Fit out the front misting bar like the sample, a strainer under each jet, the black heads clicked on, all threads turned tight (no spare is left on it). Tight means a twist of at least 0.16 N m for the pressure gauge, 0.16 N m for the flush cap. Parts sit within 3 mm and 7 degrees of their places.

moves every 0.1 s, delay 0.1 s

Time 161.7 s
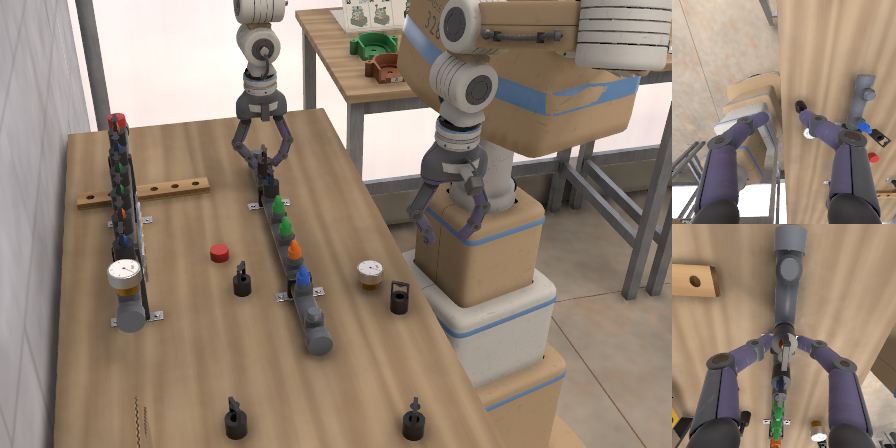C535 R470690588500600500596500527024t500480645i500521646e466591633 L543664492500600499403499475035t500526646i500474647e579574458

Rt500512496i500482494
Rt500504499i500494499
Rt500499500i500501500
Rt500497500i500503500
Rt500496500i500504500
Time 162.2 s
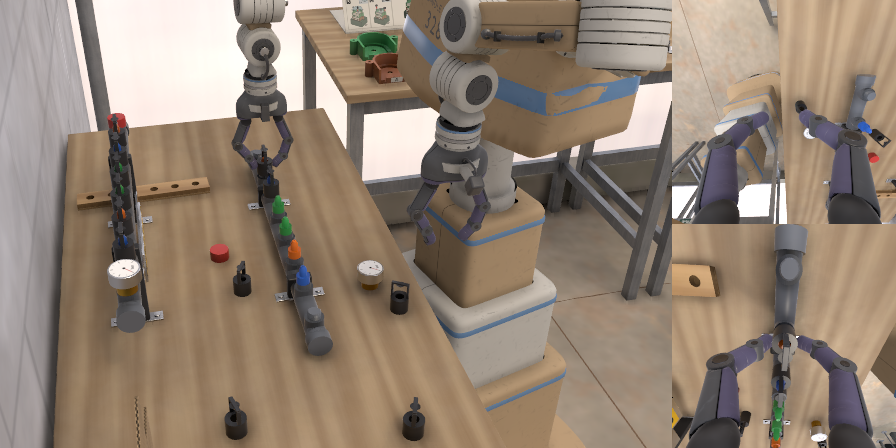C535 R470690588500600500596500527027t500479646i500522646e466591633 L543664492500600499403499475035t500526646i500474647e579574458

R501499501
Rt500498500i500502500
Rt500498500
R501498501t500498500i500501500
R501492501
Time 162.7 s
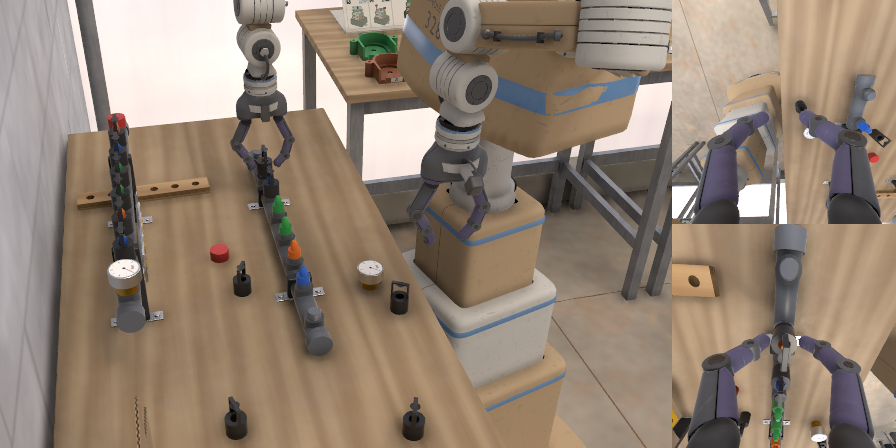C535 R470690588500600501596500527034t500475646i500525646e466591633 L543664492500600499403499475035t500526646i500474647e579574458

R501485501
R501479501500501500500
R501476501500502500500
R501479501500502500500
